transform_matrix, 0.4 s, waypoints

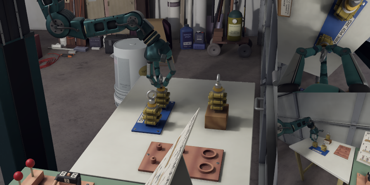R 496 142 107, 8 1 -100, -98 -18 -8, 14, tips 0 -14 152, 13 7 152, -15 9 152. Base. Camera 1071 -977 647, -47 78 -42, 87 49 -5
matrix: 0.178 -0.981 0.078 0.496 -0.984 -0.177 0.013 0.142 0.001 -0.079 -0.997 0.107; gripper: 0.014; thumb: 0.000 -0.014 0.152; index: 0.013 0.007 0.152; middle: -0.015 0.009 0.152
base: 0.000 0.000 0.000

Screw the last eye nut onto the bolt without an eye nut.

matrix: 0.178 -0.981 0.077 0.496 -0.984 -0.177 0.012 0.142 0.001 -0.078 -0.997 0.113; gripper: 0.000; thumb: -0.001 -0.006 0.148; index: 0.004 0.003 0.148; middle: -0.005 0.001 0.146
